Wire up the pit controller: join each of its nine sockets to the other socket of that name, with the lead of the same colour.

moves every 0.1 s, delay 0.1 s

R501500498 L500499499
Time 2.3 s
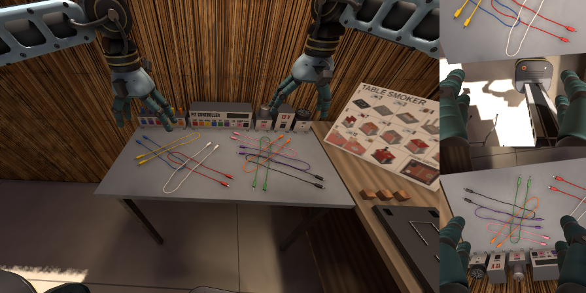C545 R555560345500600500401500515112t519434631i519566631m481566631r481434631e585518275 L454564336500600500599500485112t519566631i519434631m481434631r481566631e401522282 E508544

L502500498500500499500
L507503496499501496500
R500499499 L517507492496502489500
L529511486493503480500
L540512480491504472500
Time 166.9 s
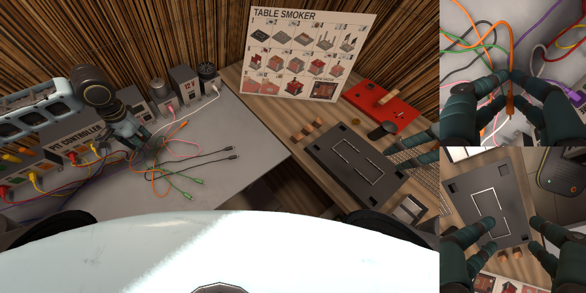C564 R607584283500600500404500471040t518472631i519528631m481528631r481471631e621534208 L433616309498600493404500529000t518503632i519488631m481486630r481507630e378557260 E500563

L451500473501478500500t500464470i500548454m500546460r500456456
L451500473501478500500t500468475i500544463m500542468r500460465
L450499472501478500500t500472481i500539472m500536476r500465473e501477445
L449499471501478501500t500477486i500532480m500529484r500472481
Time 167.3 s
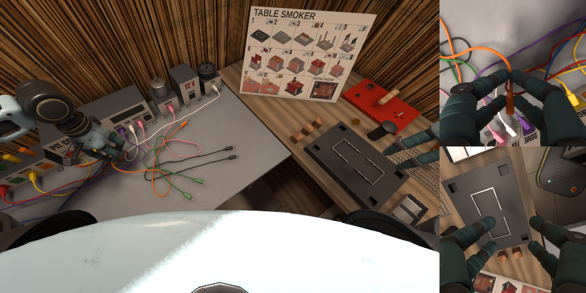C564 R607584283500600500404500471040t518472631i519528631m481528631r481471631e621534208 L415616299501600495400501501000t518503632i519488631m481486630r481507630e373548239 E500563

L448499470501478501500t500476485i500533479m500530483r500471480
L446500470501478501500t500478487i500531482m500528485r500473483
L445500469501479501500
L444501469501480501500
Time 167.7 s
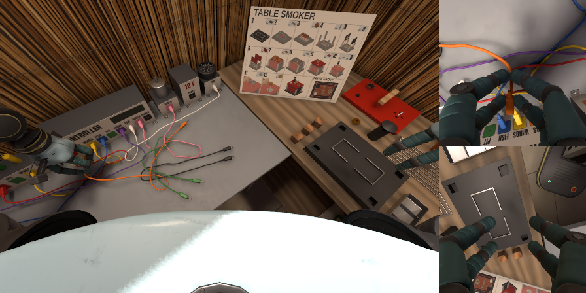C564 R607584283500600500404500471040t518472631i519528631m481528631r481471631e621534208 L396616289502600497404501473000t518504632i519488632m481486630r481507630e376540220 E500563

L444503471501482501500e514490470
L446512480501484501500e507498485
L452522490501487502500t500476485i500534479m500531482r500471480
L465528500501492502500t500473481i500538473m500536477r500466474
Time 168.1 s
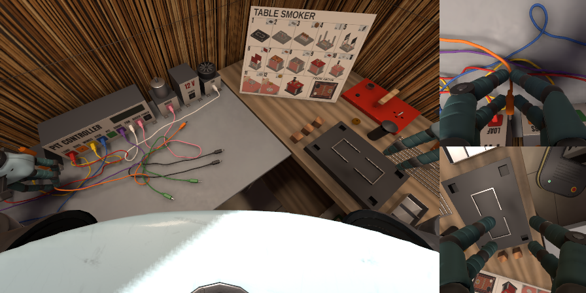C564 R607584283500600500404500471040t518472631i519528631m481528631r481471631e621534208 L375618279502600499413501451000t518504632i519488632m481485630r481507630e381535209 E500563

L479526507501497502500t500469478i500542467m500540472r500462469
L491517507t500467474i500546461m500543466r500459463
L497508504t500464469i500548454m500546459r500456456
Lt500464470i500548455m500546460r500456457
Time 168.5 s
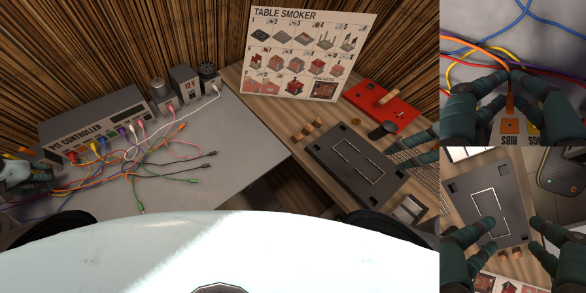C564 R607583283500600500404500471040t518472631i519528631m481528631r481471631e621534208 L365627280501600500417500445000t518503632i519488631m481486630r481507630e379537213 E500563

Lt500468476i500544464m500541469r500460466
Lt500473481i500538473m500535477r500466474
Lt500478486i500532481m500528484r500473482
Lt500478487i500531482m500528485r500473483
L501499500
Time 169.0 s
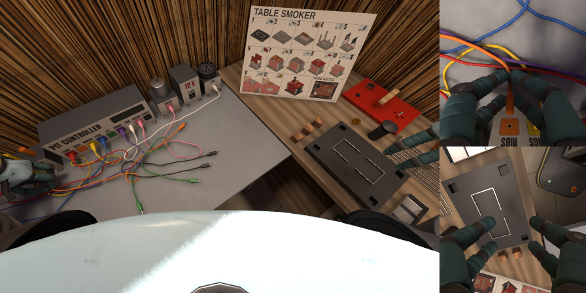C564 R607583283500600500404500471040t518472631i519528631m481528631r481471631e621534208 L365627280500600500417500445000t518504632i519488632m481485630r481507630e379538214 E500563

Lm500528485
L501500500
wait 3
L498499503502500501500
L496499507503500502500
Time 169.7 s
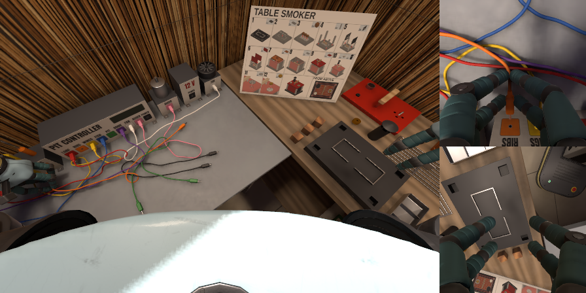C564 R607583283500600500404500471040t518472631i519528631m481528631r481471631e621534208 L365627281500600500417500445000t518504632i519488632m481485630r481507630e379538214 E500563

L495500508
L495500507
L495500505
L496499504
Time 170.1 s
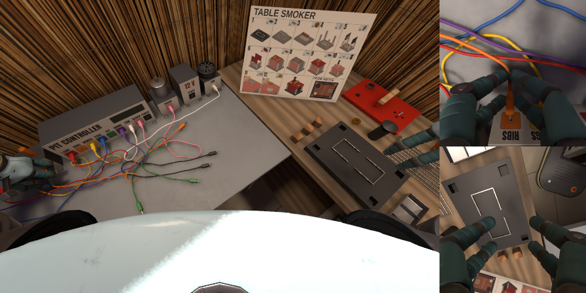C564 R607583283500600500404500471040t518472631i519528631m481528631r481471631e621534208 L363627283498600502417500445000t518504632i519488632m481485630r481507630e378538215 E500563

L498499503
Lt500476485i500534479m500531482r500471480
Lt500473481i500538473m500536477r500466474
Lt500469478i500542467m500540472r500462469
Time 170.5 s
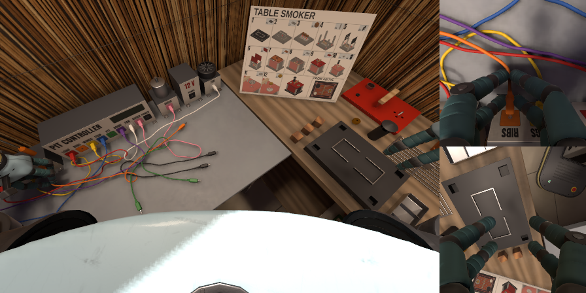C564 R607584283500600500404500471040t518472631i519528631m481528631r481471631e621534208 L363627284498600502417500445000t518504632i519488631m481486630r481507630e378539216 E500563

Lt500467474i500546461m500543466r500459463
Lt500463468i500549451m500548456r500455453
L498500503t500462465i500550447m500549453r500454449
L497500504i500550448
L495500507m500548453r500454450
L494500509
L493500510
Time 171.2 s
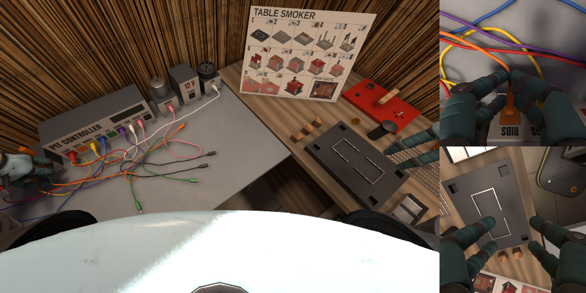C564 R607584283500600500404500471040t518472631i519528631m481528631r481471631e621534208 L362627285499600502417500445000t518503631i519488631m481486630r481507630e377539217 E500563

L492500512
L492500512
L494501508
L497501505
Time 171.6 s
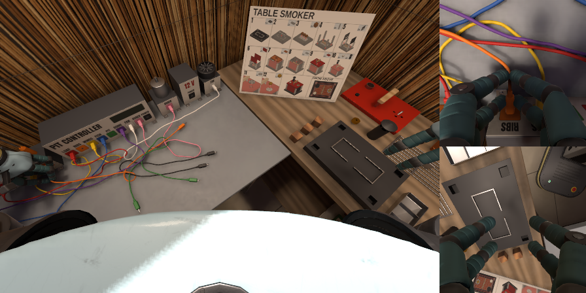C563 R607584283500600501404500471040t518472631i519528631m481528631r481471631e620535209 L361627288499600502417500445000t518503631i519488631m481486630r481507630e376540220 E500563

L499501502
L500501500
L501501498
L502501498
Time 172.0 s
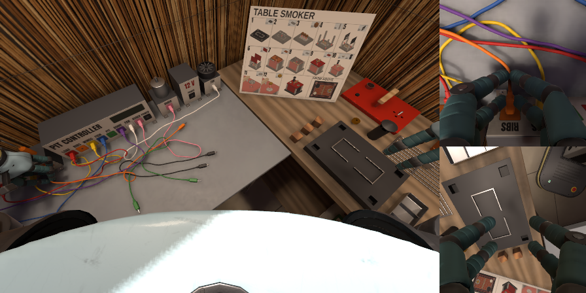C563 R607584283500600500404500471040t518472631i519528631m481528631r481471631e621534209 L361627287498600502417500445000t518503631i519488631m481486630r481507630e377540218 E500563

hold
hold
hold
L501500499t500463467i500550449m500548455r500454451
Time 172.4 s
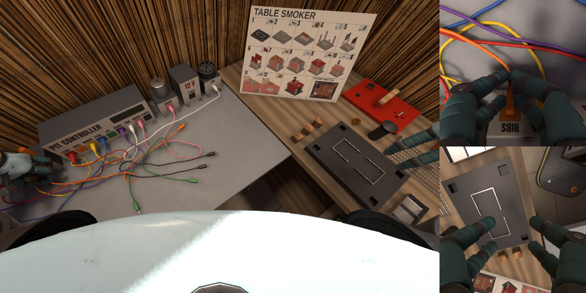C564 R607583283500600500404500471040t518472631i519528631m481528631r481471631e621534208 L362627286498600503417500445000t518503631i519488631m481486630r481507630e377539217 E500563

L501499499t500474479i500541466m500539470r500463468
Lt500501495i500513492m500513493r500492493
L501496499t500522500i500487500m500489501r500518501
L502486498t500524501i500481501m500485501r500522501
L505475498t500522501i500477502m500482501r500522501
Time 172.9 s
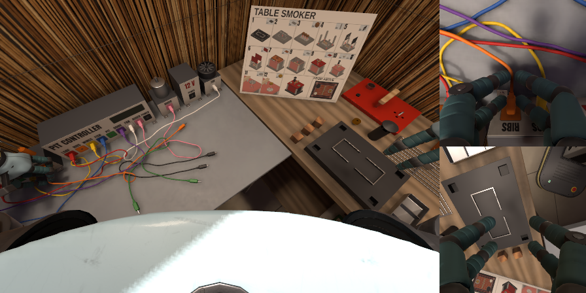C564 R607583283500600500404500471040t518472631i519528631m481528631r481471631e621534208 L362626286498600502417500445013t518516630i519486630m481483630r481515630e377539217 E500563

L518470504500504500500t500508500i500488500m500491500r500511500e503499492
L534473513500509500500i500497500m500497500r500503500
L547482522499514500500t500498500m500501500r500499500
L555492527499518499500
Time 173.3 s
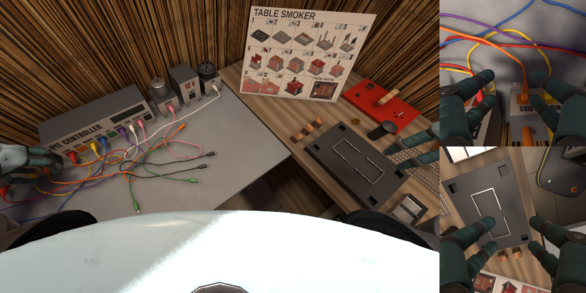C564 R607584283500600500404500471040t518472631i519528631m481528631r481471631e621534208 L370617289498600503413500451042t518529631i519471631m481471631r481530631e378538215 E500563

L558498530499521499500r500499500
L558500530500522499500
L558500529500523499500
L558500529500525499500
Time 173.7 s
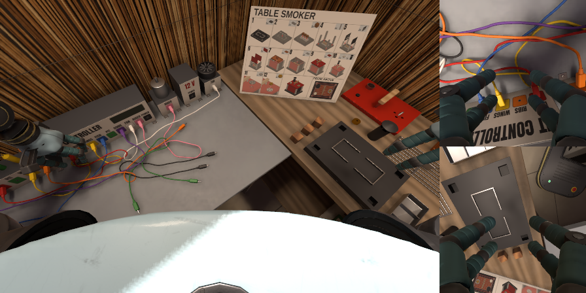C564 R607584283500600500404500471040t518472631i519528631m481528631r481471631e621534208 L391616299499600502403499475040t518528631i519471631m481472631r481529631e375541224 E500563

L559500529500526499500
L559500529500526499500
L558500529500526500500
L558499529500526500500
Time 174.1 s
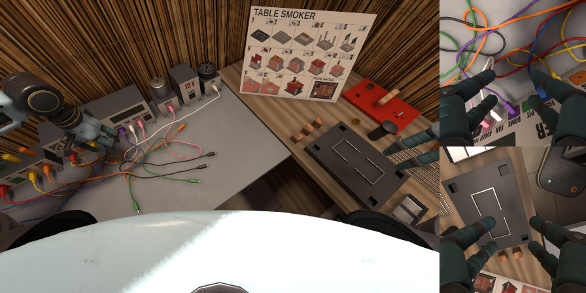C564 R607584283500600500404500471040t518472631i519528631m481528631r481471631e621534208 L413616310500600501400500507040t518528631i519472631m481472631r481529631e374549242 E500563

L558499529500526499500e516522558
L559500529500525499500e522517559
L558502529501523500500e527516557
L558504529501522500500
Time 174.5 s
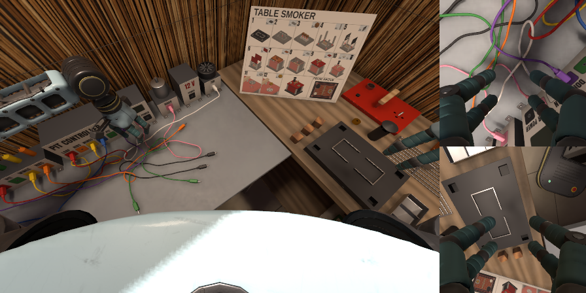C564 R607584283500600500404500471040t518472631i519528631m481528631r481471631e621534208 L434616320500600500408500539040t518528631i519472631m481472631r481529631e379557263 E500563

L556510527500519500500
L552516525500517499500
L542518520500512499500
L530517515501508500500
